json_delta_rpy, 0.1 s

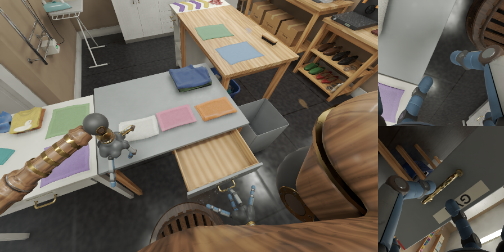R 184 -309 709, 91 0 -42, 42 0 91, 31, tips 0 -26 179, 146 0 158, 0 25 179, -146 0 158. L 514 187 932, 0 1 -100, -34 -94 -1, 50, tips 0 35 179, 143 0 160, 0 -35 179, -146 0 157. Base. Head -20 56. Camera 99 -23 1680, 52 -19 -83, -34 -94 0

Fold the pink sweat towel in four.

{"right": {"position": {"x": 0.2, "y": -0.3, "z": 11.3}}, "left": {"position": {"x": 0.4, "y": 0.3, "z": 11.3}}}
